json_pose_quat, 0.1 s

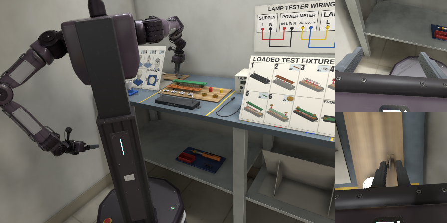R 662 -411 849, 18 18 -97, 71 -70 0, 18. L 130 221 652, 71 -52 -47, -59 -81 0, 110. Base. Camera -1101 -133 1347, 90 -9 -42, -15 -98 -12
{"right": {"position": [0.662, -0.411, 0.849], "rotation": [0.048, -0.915, -0.383, -0.116], "gripper": 0.018}, "left": {"position": [0.130, 0.221, 0.652], "rotation": [0.159, 0.817, -0.263, 0.489], "gripper": 0.110}, "base": [0.000, 0.000, 0.000]}

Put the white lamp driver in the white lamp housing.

{"right": {"position": [0.662, -0.411, 0.850], "rotation": [0.047, -0.916, -0.382, -0.116], "gripper": 0.000}}
